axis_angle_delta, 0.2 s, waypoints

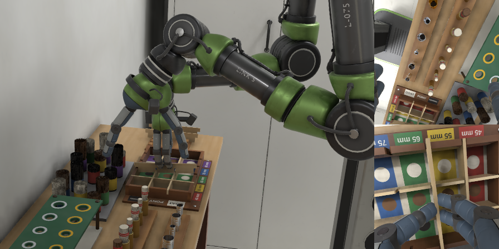R 370 -150 55, -10 14 -99, 5 99 13, 0, tips 0 -7 144, 12 7 146, -12 8 146. L 360 161 223, 0 0 -100, 96 26 0, 126, tips 0 75 145, 12 -74 147, -12 -74 147. Base. Camera 160 1187 675, 11 -93 -36, -99 -14 5

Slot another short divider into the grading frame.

right position: 0.0 0.0 -0.5; rotation: 0.00 -1.00 0.00 3.1; thumb: 0.0 1.7 -1.0; index: 0.0 -1.6 -0.8; middle: 0.0 -1.5 -0.7
left position: 0.0 0.0 0.0; rotation: -0.02 -0.31 0.95 0.5
base: 0.0 0.0 0.0
